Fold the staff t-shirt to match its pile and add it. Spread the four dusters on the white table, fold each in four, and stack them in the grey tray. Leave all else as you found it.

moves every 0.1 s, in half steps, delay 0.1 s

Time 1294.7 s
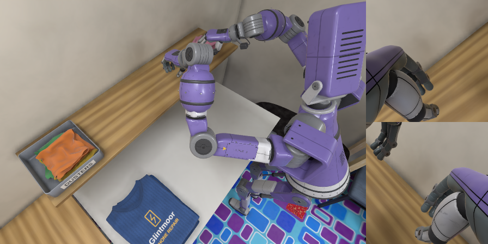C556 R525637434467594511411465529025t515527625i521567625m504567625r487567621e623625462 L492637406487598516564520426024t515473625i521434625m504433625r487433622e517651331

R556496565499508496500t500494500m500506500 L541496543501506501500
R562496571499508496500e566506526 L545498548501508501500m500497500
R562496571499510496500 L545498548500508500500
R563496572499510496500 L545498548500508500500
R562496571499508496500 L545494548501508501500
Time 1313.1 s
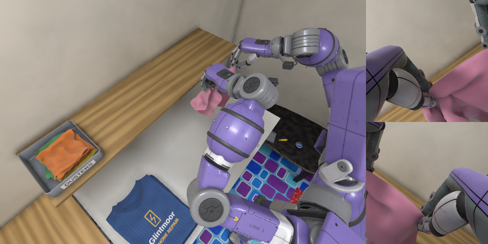C556 R546618391461591515422459547000t515538625i522551626m505551626r487547621e642623403 L523618367481591536555541427000t515460626i522448626m505449626r487453622e514626277

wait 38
R492518500 L492520500
R479542501 L482542498
R466570502499498499500 L468568498499498499500
R459584500500498497500 L463582499497498497500
R458596502499498496500 L462596500
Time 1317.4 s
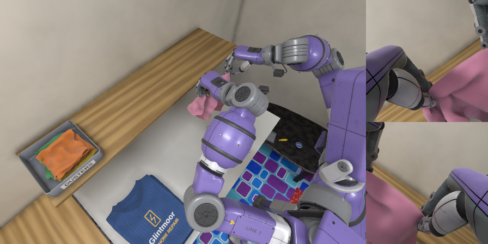C556 R541628392462591514421460547000t515538625i522551626m505551626r487547621e641626404 L519628367481591536555540427000t515460626i522448626m505449626r487453622e511631274

R459596503e483536508 L463596502499498499500e484556471
R466598508499498499500e488538508 L467596503499498499500e489548477
R471598511499498499500e491542508 L472598508499498499500e496528484
R476602515e493546507 L476602512497498497500e493556487
R476602518499500499500 L477602516e496564496
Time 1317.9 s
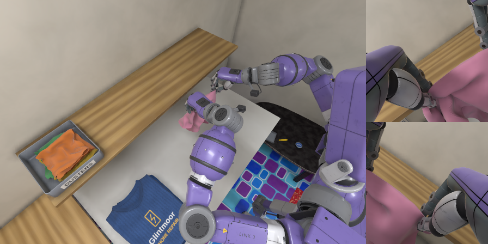C556 R532653393464592513420462546000t515538625i522551626m505551626r487547621e637637406 L511653368482592534557538427000t515460626i522448626m505449626r487453622e508644268

R477608519 L478608518e499564499
R477608519499500499500 L478606518499498499500e502554496
R481610518497500497500 L480610516e504556499
R481602515 L483604517499500499500e506552500
R486600511500500497500 L484602512e506548497
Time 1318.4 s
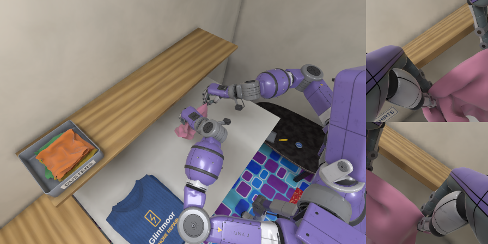C556 R527681398466593511419465546000t515538625i522551626m505551626r487547621e635649407 L505681373484593532558536427000t515460626i522448626m505449626r487453622e508659267

R490590507500500497500 L490592510499500499500
R497580503 L497580503497500497500
R504568499497500497500 L503568497497500497500
R509560495497500497500 L507560493497500497500
R510556490497500497500 L510554490497500497500
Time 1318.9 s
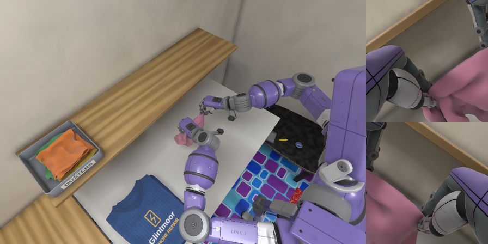C556 R526702399468594510418467547000t515538625i522551626m505551626r487547621e633660407 L504702374486594530559533426000t515460626i522448626m505449626r487453622e509670267

R513550488497500494500 L513546488494500497500
R516544488496500493500e504510499 L516544485494500497500
R520538484496498493500e506506500 L520538484494502497500
R525536479496498493500e510508502 L525538479494502494500e500508489
R529534475496498493500e511512500 L527532477494502494500
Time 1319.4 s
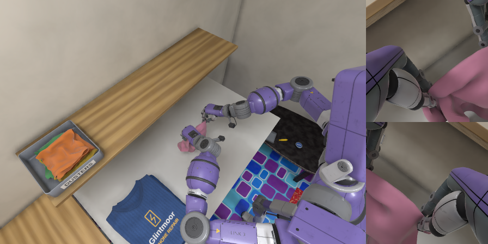C556 R530714395473596507416473547000t515537625i522551626m505551626r487547621e634665406 L508714370489596526559528424000t515460626i522448626m505449626r487453622e511676265

R529530475496500493500e514510500 L529530475493500496500
R529532475496500493500e511510500 L532532475493500496500
R529532475497498494500 L532534475493502496500
R529534475497498494500 L527532477496502496500
R529532475 L529530475496502496500
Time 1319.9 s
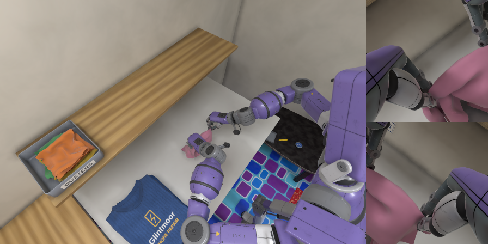C556 R538722389478598504414479547000t515537625i522551626m505551626r487547621e637668406 L516722363493598521559521422000t515460626i522448626m505449626r487453622e511679262

R529532475499500496500 L529532475
R529532475497498494500 L529532475496500498500
R529530475 L529532475496500498500
R529530475497500497500 L529530475497502497500
R530530474497500497500 L529530475497502497500
